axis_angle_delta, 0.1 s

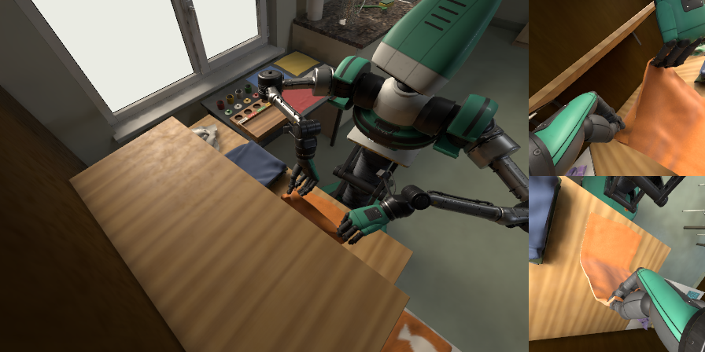R 519 -124 257, 80 -4 -60, -53 44 -72, 0, tips 15 41 125, 21 49 125, 5 51 125, -13 47 122, -28 49 110. L 532 76 243, 36 -23 -91, -76 49 -42, 0, tips 12 -48 122, 21 -45 124, 5 -53 127, -12 -47 122, -28 -49 109. Base. Camera 879 112 949, -41 -41 -81, -65 76 -6

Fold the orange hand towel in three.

right position: 2.2 -0.1 -2.3; rotation: 0.07 -0.96 0.27 1.9; thumb: 0.7 4.5 -2.9; index: -0.3 -2.6 -1.4; middle: 0.0 -1.3 -0.7; ring: 0.0 -0.1 0.0; little: 0.0 0.0 0.0
left position: 2.3 -0.1 -2.2; rotation: -0.75 -0.66 0.00 1.6; thumb: 0.9 -3.6 -2.4; index: -0.3 2.1 -1.3; middle: 0.0 1.7 -1.0; little: 0.0 0.0 0.0
base: 0.0 0.0 0.0
